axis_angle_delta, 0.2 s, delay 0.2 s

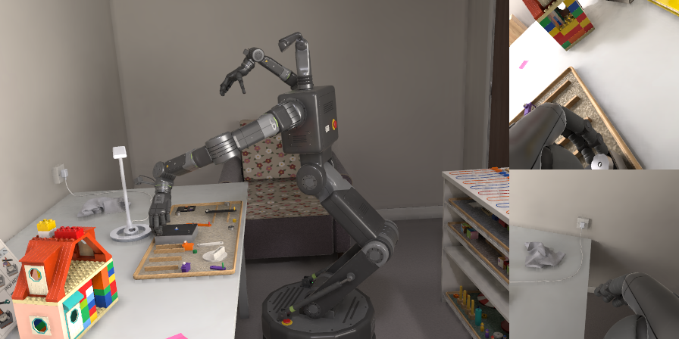R 462 -225 478, -5 41 -91, 99 12 0, 96, tips 15 -12 123, 21 106 124, 4 106 125, -13 107 122, -28 104 102. L 410 575 55, 2 -4 -100, 29 -96 4, 16, tips 17 -26 124, 25 -58 126, 6 -57 124, -10 -42 57, -22 -42 51. Base. Camera -648 1992 696, 41 -88 -24, -91 -40 -7

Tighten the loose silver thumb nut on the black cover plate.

right position: 0.0 0.0 0.0; rotation: 0.98 0.16 -0.15 0.1
left position: -0.1 -0.1 0.0; rotation: 0.02 -0.03 -1.00 17.4; gripper: 0.2; thumb: 0.0 -1.8 -0.5; index: -0.3 1.2 -0.5; middle: 0.0 0.5 -0.2; ring: 0.0 -0.2 -0.1; little: 0.0 0.0 0.0
base: 0.0 0.0 0.0
